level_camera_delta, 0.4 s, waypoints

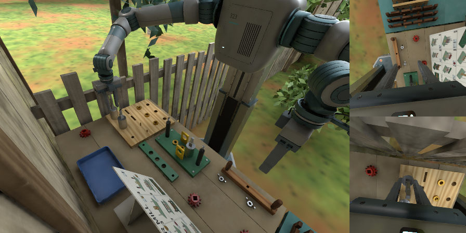R -306 595 733, 0 100 0, 74 -1 67, 40. L 320 388 274, 0 100 0, -74 0 -68, 70. Base. Camera 683, 6 66 75, 100 -9 0

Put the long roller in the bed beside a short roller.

R500502500500500500460 L500500500 B500500500
